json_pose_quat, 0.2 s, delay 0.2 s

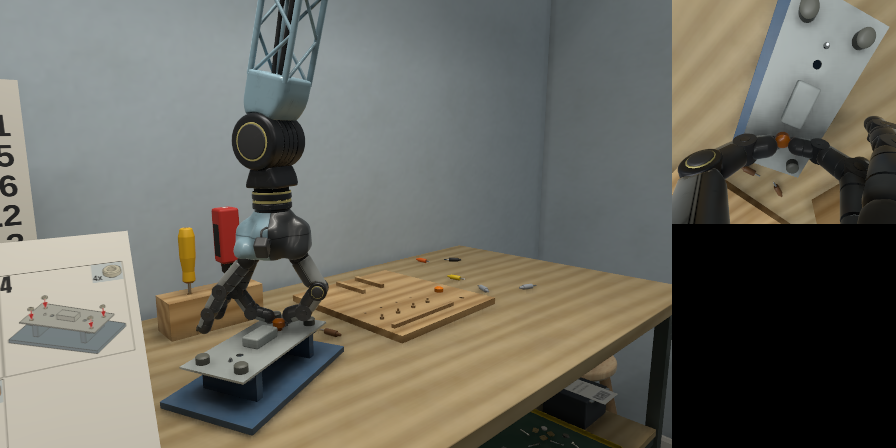R 700 -77 74, 0 -1 -100, 94 34 -1, 12, tips 0 -20 158, 30 108 169, 0 15 161, -30 108 169. Camera 296 537 349, 43 -89 -17, -90 -43 -2
{"arm": {"position": [0.700, -0.077, 0.074], "rotation": [0.001, 0.575, 0.818, -0.004], "gripper": 0.012, "thumb": [0.000, -0.020, 0.158], "index": [0.030, 0.108, 0.169], "middle": [0.000, 0.015, 0.161], "ring": [-0.030, 0.108, 0.169]}}

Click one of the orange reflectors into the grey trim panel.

{"arm": {"position": [0.700, -0.076, 0.068], "rotation": [0.002, 0.575, 0.818, -0.004], "gripper": 0.000, "thumb": [0.000, -0.019, 0.157], "index": [0.030, 0.109, 0.168], "middle": [0.000, 0.012, 0.159], "ring": [-0.030, 0.109, 0.169]}}
